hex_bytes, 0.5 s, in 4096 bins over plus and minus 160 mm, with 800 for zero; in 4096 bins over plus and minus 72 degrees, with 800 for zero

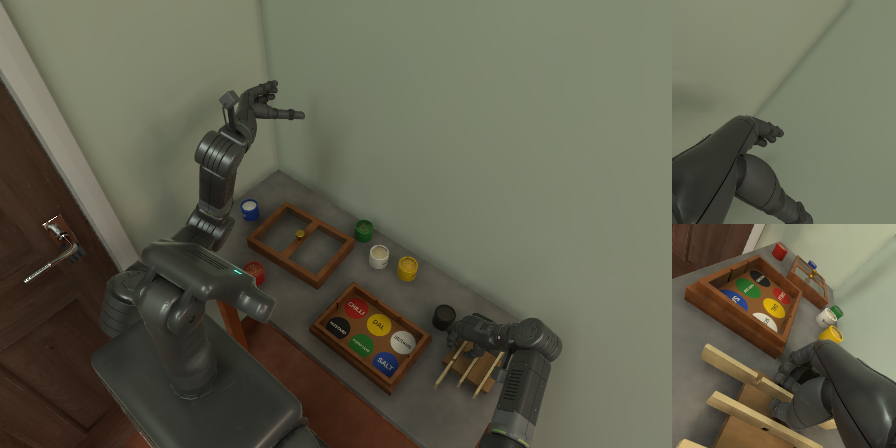R 309 1035 482, -7 100 5, -74 -8 66, 19, tips 15 30 124, 24 64 125, 6 64 125, -10 40 66, -22 39 60. L -103 586 840, 82 18 54, 54 4 -84, 96, tips 15 12 123, 21 -106 124, 4 -106 125, -13 -107 122, -28 -104 102. Camera 1072, 1 76 64, 100 -1 0

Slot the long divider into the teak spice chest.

8037FD80B800800800E927FF8428007FE7BB7FB8017C87FF800800800800800800800800800800800800000800800800800800800800800800800800800800800800
